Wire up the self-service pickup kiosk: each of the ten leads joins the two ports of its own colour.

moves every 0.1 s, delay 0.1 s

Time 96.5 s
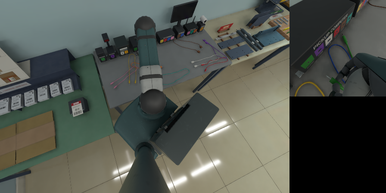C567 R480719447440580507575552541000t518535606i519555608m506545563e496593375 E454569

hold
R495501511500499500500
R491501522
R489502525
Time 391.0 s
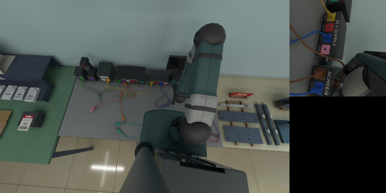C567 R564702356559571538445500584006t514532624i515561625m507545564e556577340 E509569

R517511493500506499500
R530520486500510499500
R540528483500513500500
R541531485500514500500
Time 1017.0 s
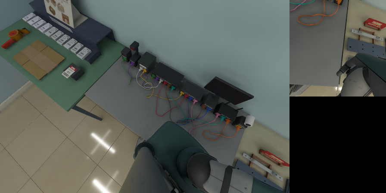C567 R611678188444580478574560529040t515509625i515584625m507544574e586540206 E548569

hold
hold
hold
hold
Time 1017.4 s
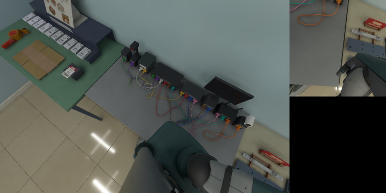C567 R611678188444580478574560529040t515509625i515584625m507544574e586540206 E548569

hold
hold
hold
hold
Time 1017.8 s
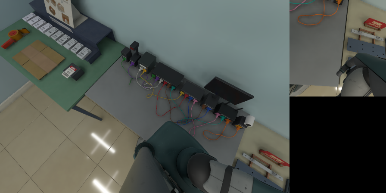C567 R611678188444580478574560529040t515509625i515584625m507544574e586540206 E548569

done
